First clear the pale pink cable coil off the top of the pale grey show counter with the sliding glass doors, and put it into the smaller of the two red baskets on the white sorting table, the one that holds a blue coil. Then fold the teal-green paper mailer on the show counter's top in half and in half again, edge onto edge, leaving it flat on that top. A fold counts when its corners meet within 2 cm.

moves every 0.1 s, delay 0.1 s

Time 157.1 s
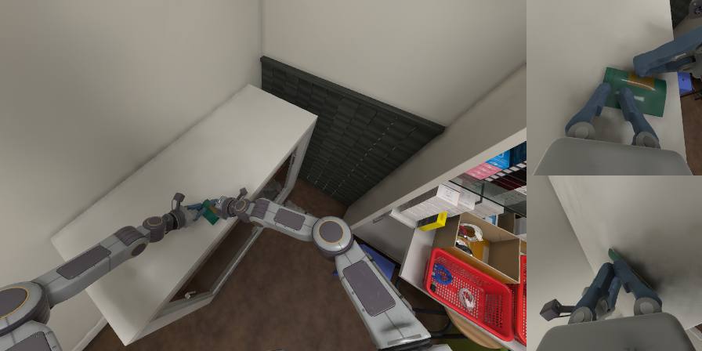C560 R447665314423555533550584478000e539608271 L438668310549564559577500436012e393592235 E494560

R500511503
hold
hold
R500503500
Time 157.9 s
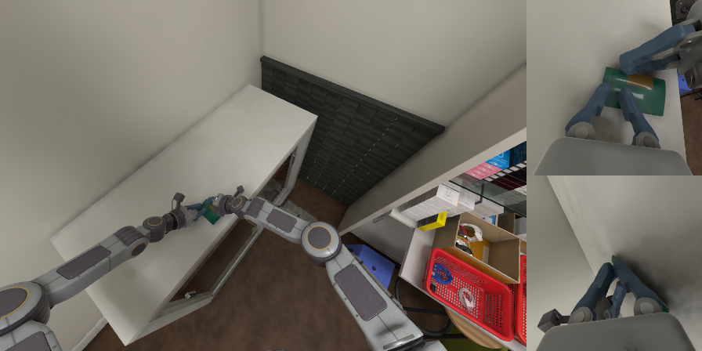C560 R444665317423555533550584478000e533609268 L438668310549564559577500436012e393592235 E494560

R489507510e461509472
R495507505
R499504502
hold
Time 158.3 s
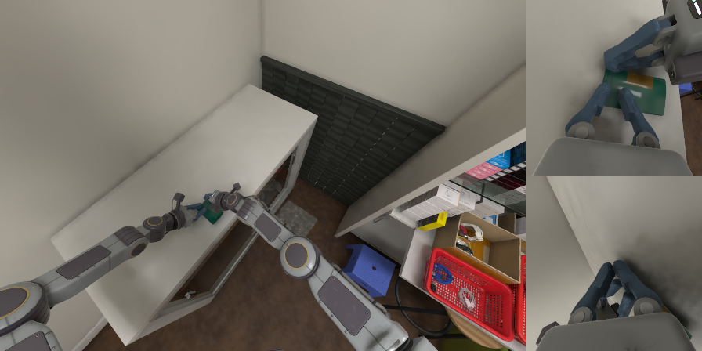C560 R441666320423555533550584478000e522611261 L438667310549564559577500436012e393592235 E494560

hold
hold
hold
R502489498
R506479496500501500500 L500500499
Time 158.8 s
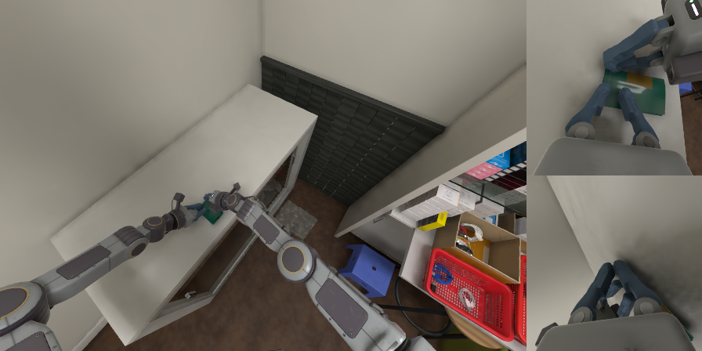C560 R441667320423555533550584478000e522611261 L438667310549564559577500436012e393592235 E494560

R518475489501503501500 L500494499
R529479480501505502500 L499488498
R539485471501506502500 L498481497
R545488466501507503500 L497475497
